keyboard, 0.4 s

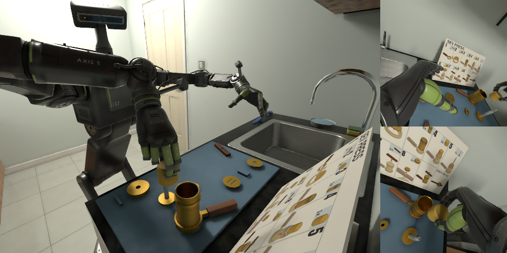R -61 236 345, -1 100 1, 44 1 -90, 39, tips 16 19 125, 23 72 125, 6 72 125, -10 42 59, -22 41 54. L 208 185 643, -53 43 -73, -81 0 59, 96, tips 15 12 123, 21 -106 124, 4 -106 125, -13 -107 122, -28 -104 102. Base. Camera 420, -1 37 93, 100 3 0

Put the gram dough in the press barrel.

R> d37 f10 s4 q10 x15
